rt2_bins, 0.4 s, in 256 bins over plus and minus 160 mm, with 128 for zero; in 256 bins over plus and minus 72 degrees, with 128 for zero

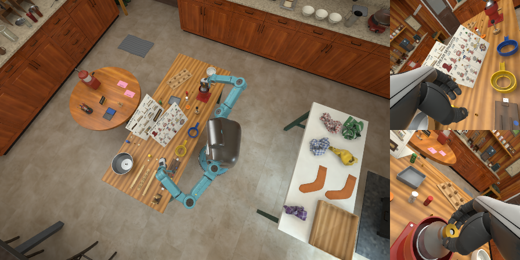R 277 -633 232, -1 -1 -100, 90 -44 0, 26, tips 15 27 124, 24 67 125, 6 68 125. L 475 262 336, 0 0 -100, -50 87 0, 28, tips 15 -26 124, 24 -68 125, 6 -68 125. Base. Camera 142 364 1762, 9 -30 -95, -98 -18 -3

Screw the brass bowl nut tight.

0 128 129 128 128 128 73 226 128 128 128 128 128 128 128 128 128 128 128 128 128 128 128 182 128 128 128 128 128 128 128 128 128 128 128 128
